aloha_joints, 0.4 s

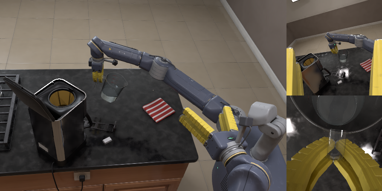R joints 90 51 -77 43 -144 127 131, 664 -643 1088, -5 1 -100, 8 100 0, 0. L joints 115 42 -38 122 -93 64 11, 320 51 1651, 29 -95 -7, -94 -27 -18, 110. Camera 589 623 2285, -11 -69 -71, -99 2 12
[2.004, 0.740, -0.666, 2.124, -1.631, 1.119, 0.195, 1.00, 1.564, 0.891, -1.342, 0.758, -2.521, 2.208, 2.291, 0.00]

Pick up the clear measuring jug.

[2.003, 0.741, -0.665, 2.124, -1.631, 1.119, 0.195, 1.00, 1.608, 0.873, -1.430, 0.755, -2.498, 2.237, 2.009, 0.00]
